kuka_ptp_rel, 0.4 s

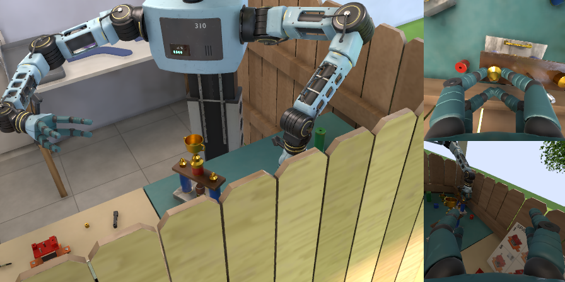R joints 66 65 -74 76 -10 70 153, 541 -225 389, 16 98 -7, 93 -12 35, 112, tips 19 -66 131, 19 66 131, -19 66 131, -19 -66 131. L joints -54 116 23 111 94 -54 -7, 408 351 156, 0 0 -100, -71 70 0, 18, tips 19 16 130, 19 -17 131, -19 -5 127, -19 5 127. Torso joints 791. Base. Camera 1304 374 1035, -75 -22 -62, -22 97 -8

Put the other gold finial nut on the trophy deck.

R: PTP_REL {A1 0.00, A2 0.11, A3 0.01, A4 0.19, A5 0.01, A6 -0.08, A7 0.00}
L: PTP_REL {A1 -0.23, A2 1.71, A3 0.51, A4 -0.30, A5 1.44, A6 0.21, A7 -24.30}
L: GRIP(2.6)
